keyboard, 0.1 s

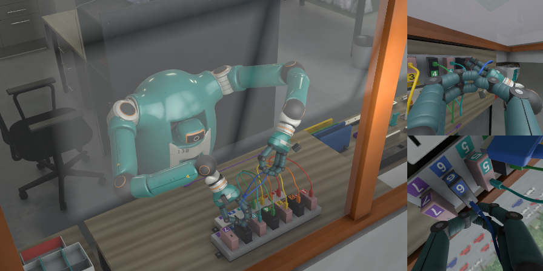R 90 1115 1144, 50 82 -27, 86 -50 9, 0, tips 0 -3 140, 12 12 145, -12 0 141. L 167 971 1216, -43 71 -56, -66 -67 -35, 0, tips 0 7 129, 12 -3 130, -12 -2 130. Base. Camera 1233, -2 55 83, 100 4 0

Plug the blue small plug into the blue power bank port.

R> d1 L> d1 f1
